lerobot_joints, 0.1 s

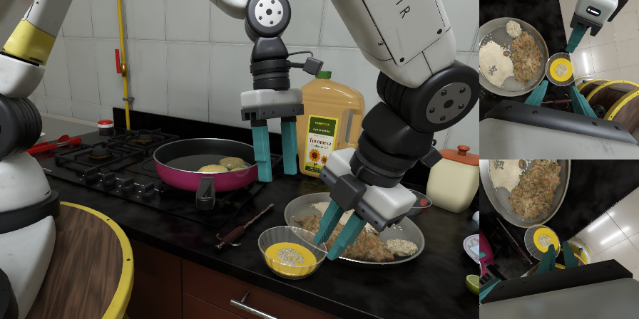R joints 6 31 4 101 9 54 -23, 582 -121 954, -8 31 -95, 24 -91 -32, 19. L joints -4 20 13 109 -3 47 -52, 549 8 1028, 7 -22 -97, -94 -35 1, 55. Camera 306 -454 1229, 32 89 -33, 94 -33 5
{"right_j1.pos": 6.0, "right_j2.pos": 31.0, "right_j3.pos": 3.8, "right_j4.pos": 100.6, "right_j5.pos": 8.6, "right_j6.pos": 53.7, "right_j7.pos": -22.5, "right_grip.pos": 17, "left_j1.pos": -3.7, "left_j2.pos": 19.6, "left_j3.pos": 13.5, "left_j4.pos": 109.2, "left_j5.pos": -2.8, "left_j6.pos": 46.7, "left_j7.pos": -51.6, "left_grip.pos": 50}

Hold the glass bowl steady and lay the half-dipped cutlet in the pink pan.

{"right_j1.pos": 6.1, "right_j2.pos": 30.9, "right_j3.pos": 3.8, "right_j4.pos": 100.7, "right_j5.pos": 8.6, "right_j6.pos": 53.8, "right_j7.pos": -22.5, "right_grip.pos": 17, "left_j1.pos": -3.4, "left_j2.pos": 21.9, "left_j3.pos": 15.2, "left_j4.pos": 108.9, "left_j5.pos": -2.8, "left_j6.pos": 44.6, "left_j7.pos": -56.0, "left_grip.pos": 50}
